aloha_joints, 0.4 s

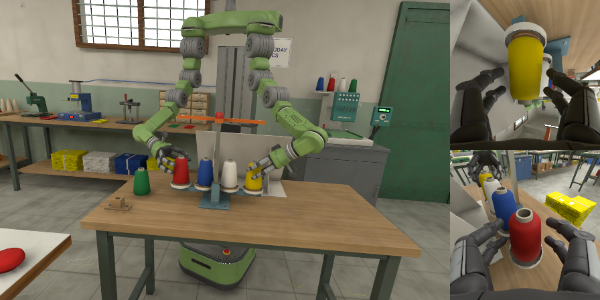R joints -4 7 32 28 -132 87 137, 526 66 135, 9 92 -37, 99 -11 -1, 70, tips 19 -43 146, 18 43 146, -18 44 146, -18 -43 146. L joints 47 15 39 18 156 146 -106, 403 353 141, -1 -79 -61, 100 -2 0, 69, tips 19 43 146, 18 -43 146, -18 -43 147, -18 43 147. Torso joints 832. Base. Camera 1274 648 452, -86 -44 -25, -46 88 6
[0.828, 0.259, 0.682, 0.315, 2.723, 2.543, -1.848, 0.55, 0.019, 0.043, 0.146, 0.018, -0.043, 0.146, -0.018, -0.043, 0.147, -0.018, 0.043, 0.147, -0.072, 0.123, 0.559, 0.486, -2.308, 1.512, 2.386, 0.55, 0.019, -0.043, 0.146, 0.018, 0.043, 0.146, -0.018, 0.044, 0.146, -0.018, -0.043, 0.146, 0.832, 0.000, 0.000, 0.000]

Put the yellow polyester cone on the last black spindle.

[0.874, 0.369, 0.663, 0.246, 2.615, 2.645, -1.958, 0.55, 0.019, 0.043, 0.146, 0.018, -0.043, 0.146, -0.018, -0.044, 0.147, -0.018, 0.043, 0.147, 0.028, 0.031, 0.653, 0.548, -2.409, 1.653, 2.363, 0.55, 0.019, -0.043, 0.146, 0.018, 0.043, 0.146, -0.018, 0.043, 0.146, -0.018, -0.043, 0.146, 0.832, 0.000, 0.000, 0.000]
